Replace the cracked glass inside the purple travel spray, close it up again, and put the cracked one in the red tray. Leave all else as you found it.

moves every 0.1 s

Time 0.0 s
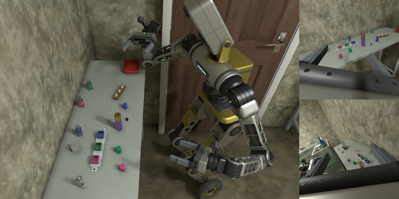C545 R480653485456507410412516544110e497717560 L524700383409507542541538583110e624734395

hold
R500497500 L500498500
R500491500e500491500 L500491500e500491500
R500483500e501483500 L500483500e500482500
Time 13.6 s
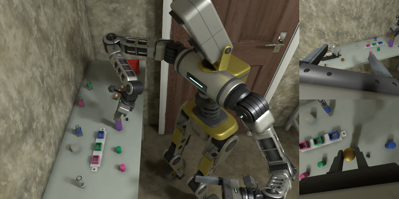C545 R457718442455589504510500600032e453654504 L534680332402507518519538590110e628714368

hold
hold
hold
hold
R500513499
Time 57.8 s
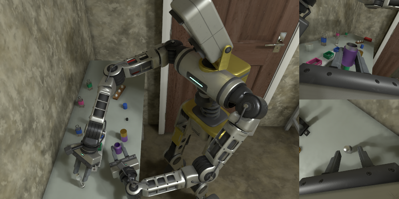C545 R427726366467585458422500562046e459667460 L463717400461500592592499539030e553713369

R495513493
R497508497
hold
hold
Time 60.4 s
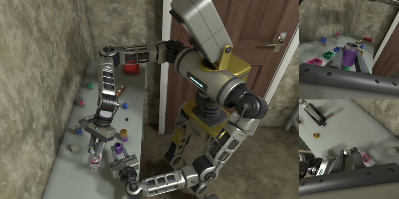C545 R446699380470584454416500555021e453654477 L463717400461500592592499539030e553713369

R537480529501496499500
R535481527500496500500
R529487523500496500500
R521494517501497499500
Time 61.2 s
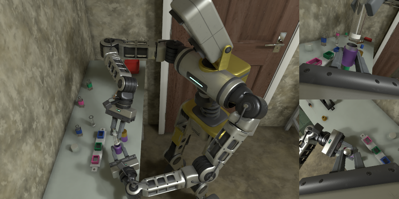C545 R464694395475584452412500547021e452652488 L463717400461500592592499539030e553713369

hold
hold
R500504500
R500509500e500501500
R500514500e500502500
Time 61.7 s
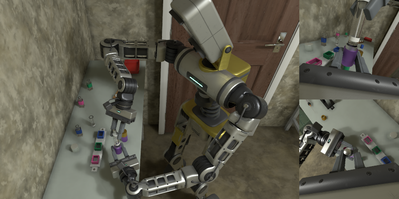C545 R464696395475584452412500547021e452652488 L463717400461500592592499539030e553713369

R500517500
R500520500
R500521500
R500517500
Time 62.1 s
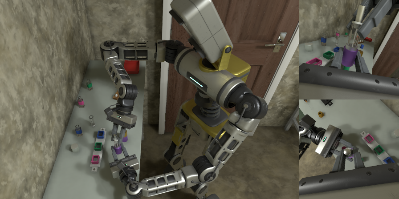C545 R464705395475584452412500547021e452656488 L463717400461500592592499539030e553713369

R500511500
hold
hold
hold
hold
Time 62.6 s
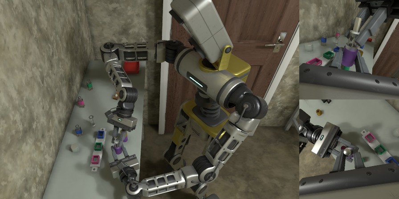C545 R464708395475584452412500547021e452657488 L463717400461500592592499539030e553713369

R500500500500500500525
hold
hold
hold
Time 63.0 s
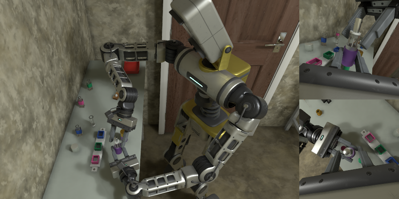C545 R464708395475584452412500547046e452657488 L463717400461500592592499539030e553713369

R501498501
R504488507
R507477513501500500506
R509471518502499499500
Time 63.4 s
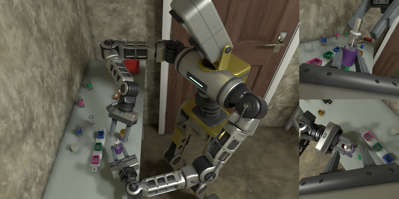C545 R466701399475585453412500547052e452655491 L463717400461500592592499539030e553713369

R510471520504499498500
R507480523507498496500
R504492525510496495500
R500507529512495494500
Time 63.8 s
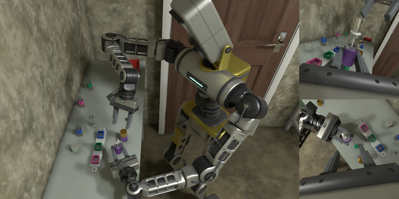C545 R469694409482591462410500543052e452650497 L463717400461500592592499539030e553713369

R497519532514495493500e502501516
R496529530516495493500
R497534525516495493500
R499538519516495494500
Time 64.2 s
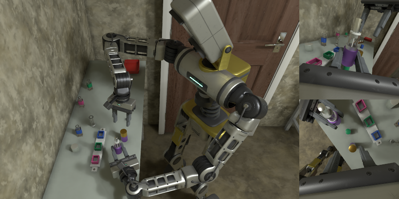C545 R467707422494599484407501536052e453652501 L463717400461500592592499539030e553713369

R500538514515496495500
R500531508512496496500
R500521504508497497500
R500511501504499499500
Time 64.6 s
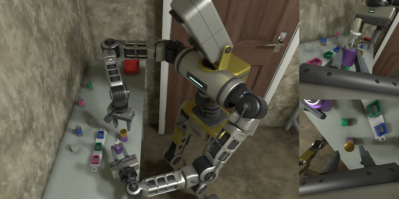C545 R467719425500600500405500531052e452657496 L463717400461500592592499539030e553713369

hold
hold
hold
R500512500
R500525500
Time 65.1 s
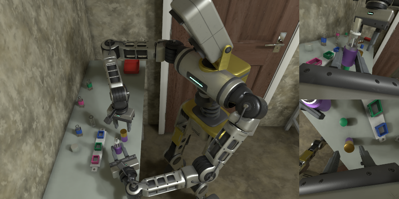C545 R467722425500600500405500531052e452658495 L463717400461500592592499539030e553713369

R500531500
R500532500e500510497
R500528500e501511495
R500521500e501510498
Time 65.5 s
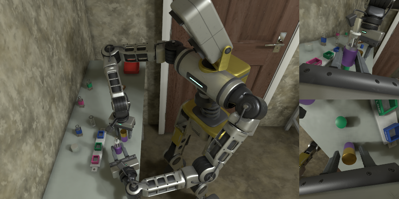C545 R467735425500600500405500531052e452664494 L463717400461500592592499539030e553714369

R500512500
R500504500
hold
R501499500500500500460
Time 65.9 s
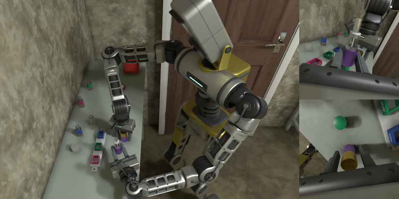C545 R467738425500600500405500531052e452665493 L463717400461500592592499539030e553713369

R500499500500500500460
R500500500500500500460
R500500500500500500490
R500498500500500500490
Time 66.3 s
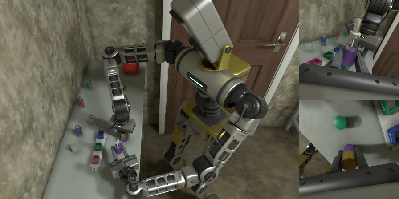C545 R467738425500600500405500531031e452665493 L463717400461500592592499539030e553713369

R500487500500500500490
R500475500
R500473500
R500478500
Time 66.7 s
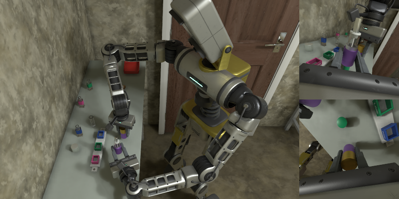C545 R467730425500600500405500531031e452662494 L463717400461500592592499539030e553713369

R500488500
hold
hold
hold
R500491500500487500500
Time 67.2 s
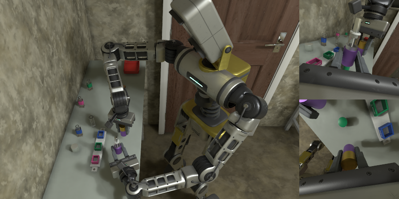C545 R467727425500600500405500531031e452660494 L463717400461500592592499539030e553713369

R500482499500472500500
R499476497500462500500
R499473496500456500500
R499471494500452500500e500484496
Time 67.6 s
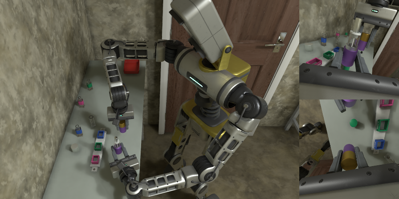C545 R467718424500600500401500486031e452656494 L463717400461500592592499539030e553713369

R500472492500450500500e500485493
R499473489501449500500e500488489
R499475487501449500500e500490488
R498476485500449500500e501490485
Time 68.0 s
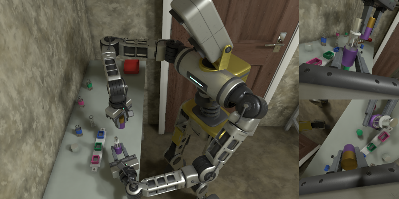C545 R467705419500600500446500416031e452650490 L463717400461500592592499539030e553713369

R498477483500449500500
R498478480500450500500
R498480478500450500500
R497482477500449500500
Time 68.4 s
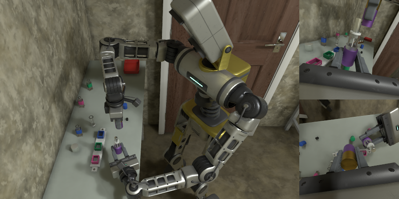C545 R466695411500600500519500402031e453647481 L463717400461500592592499539030e553713369

R497483475500449500500
R497485473500450500500
R497489474500451500500
R498498480499453500500
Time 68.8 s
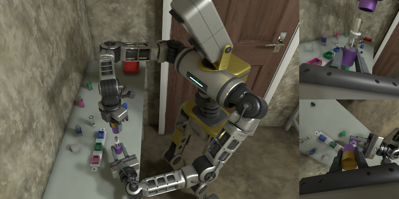C545 R465688399500600501582500443031e455645470 L463717400461500592592499539030e553713369

R499506487499457500500e503502489
R499511493499468501500
R499512497500480501500
R500508500500491500500
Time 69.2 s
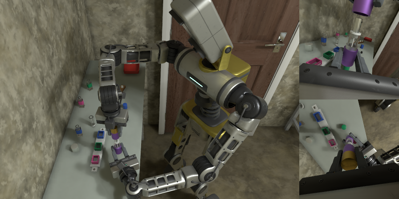C545 R464692395500600500599500489031e456647466 L463717400461500592592499539030e553713369

hold
R500500500500500500500
hold
R500501500
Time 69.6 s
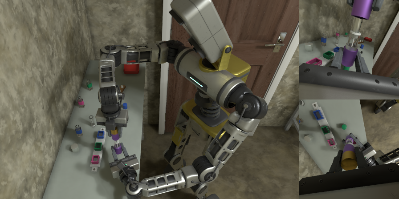C545 R464693395500600500600500491031e456648466 L463717400461500592592499539030e553713369

R500509500
R500518500
R500520500
R500518499
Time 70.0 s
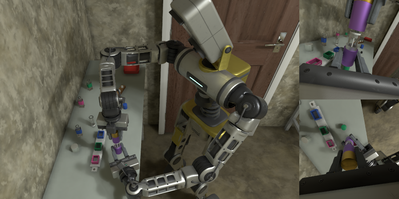C545 R464699395500600500600500490031e456651467 L463717400461500592592499539030e553713369

R500513500
R501508500
R500504500
R500501500
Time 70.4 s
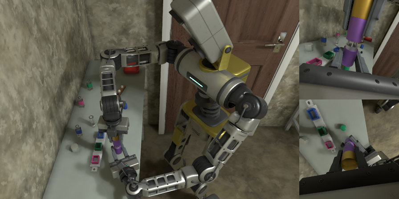C545 R464703395500600500600500490031e456653467 L463717400461500592592499539030e553713369

hold
hold
R500503500
R500507501
R500508501
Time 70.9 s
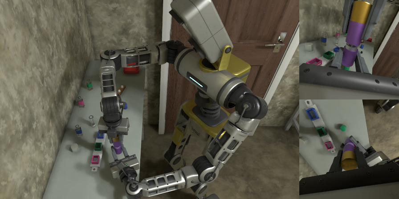C545 R464705395500600500600500490031e455653467 L463717400461500592592499539030e553713369

R500506500
R500504500
R500503500500503500500 L500500500500499500500
R500502500500524500500 L499500500500496500500
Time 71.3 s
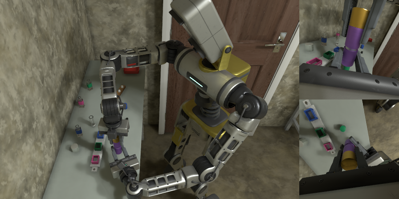C545 R464707395500600500599500484031e455654467 L463717400460500592592500540030e553714369

R500501500500547500500 L499500500500494500500
R500501500500556500500 L499499500500493500500
R500501500500558500500 L499499499500492500500
R500501500500559500500 L499499499500492500500
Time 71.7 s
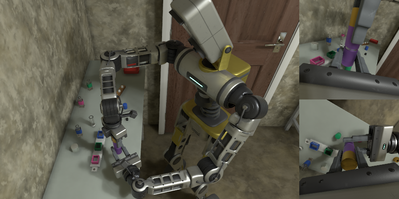C545 R464707395500600500553500415031e455655467 L462718399450500587587499550030e558717370

R500501500500559501500 L499499500500492501500
R500501500500558501500 L499499500500492501500
R500501500500558500500e500497501 L499499499500492500500
R500501500500558500500 L499499499500492500500
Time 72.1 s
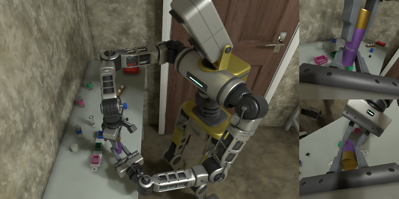C545 R464707395500600500468500405031e455654467 L462717399439500580580500561030e564721372

R500501500500559500500 L499499500500492500500
R500501500500559500500 L500500500500492500500
R500501500500558500500 L499499499500492500500
R500501500500558500500 L499499499500492500500
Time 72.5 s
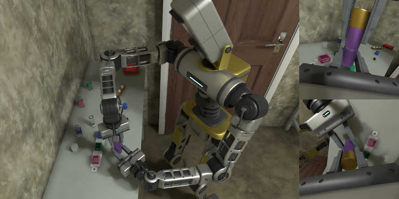C545 R464707395501600500406501466031e455654467 L461717399430501571571500570030e569724375

R500501500500559500500 L499499499500492501500
R500501500500559501500 L499500500500493501500
R501501500500558500500 L499499500500493500500e508506511
R501501500500558500500e500497501 L500499499500492500500
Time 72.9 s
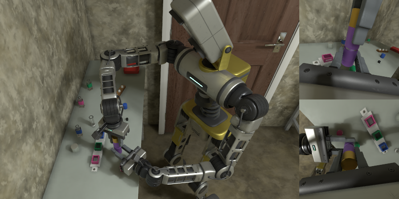C545 R464707396500600500414500551031e455654467 L461717398422501563563500578030e573726378

R500501500500558500500 L499499499500492500500
R500501500500558500500 L499500499500492500500
R500501500500559500500 L499500499501492500500
R500501500500559500500 L499499499500492500500
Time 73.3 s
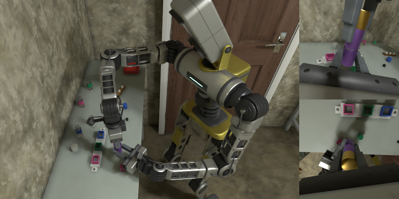C545 R464707396500600500486500599031e455653467 L461717398415500552552500585030e577728382

R500501499500558500500 L499499499500492500500
R500501500500558500500 L499499499501492500500
R500501500500559500500e500496501 L500499500500492501500
R500501500500559500500 L500499500500492500500
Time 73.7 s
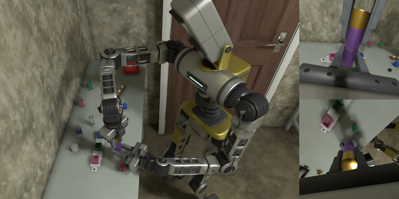C545 R464707395500600500568500573031e455652467 L460717397409500541541500591030e580729386

R500501500500554500500 L500499500500493500500
R500501500500534500500 L500499500500496501500
L500500500
R500501499
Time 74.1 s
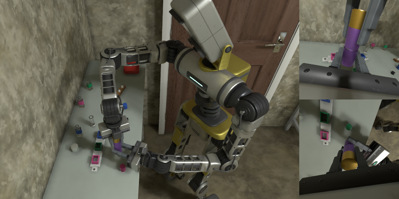C545 R464707396500600500592500540031e456651467 L460717397407500536536500593030e582729389

L500499500500500500500
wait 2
R500501500
hold
R500501500500500500512
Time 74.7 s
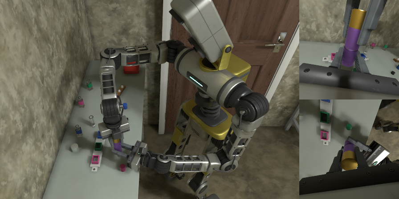C545 R464707395500600500592500540031e456651467 L460717397407500536536500593030e581729389

hold
hold
hold
R500500500499487500500 L500501500500502500500
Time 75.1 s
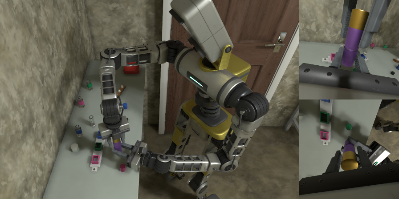C545 R464708395500600500592500540043e456651467 L460717397407500536536500593030e581729389

R500500500499463500500 L500501500500505500500
R500500500500447500500 L500501501500507500500
R500500500500442500500 L501500501500508500500
R500500500500442500500 L501500501500508500500
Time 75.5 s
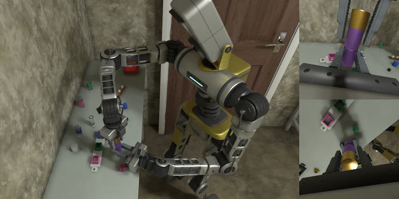C545 R464708395500600500544500590043e455652467 L460717398411500545545500589030e580728385

R500500500500442501500 L501500501500508500500
R500499500500441501500 L501500501500508500500
R500499500500441500500 L501500501500508500500
R500500500500442500500 L501500501500508500500
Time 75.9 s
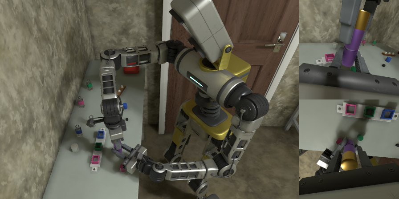C545 R464708395500600500458500591043e455653467 L461717398417500556556500583030e576727381

R500501500500442500500 L501499501500508500500
R500500500500442500500 L501500500500508500500
R500500500500442500500 L500500500500508500500
R500500500500441500500 L500500501500508500500
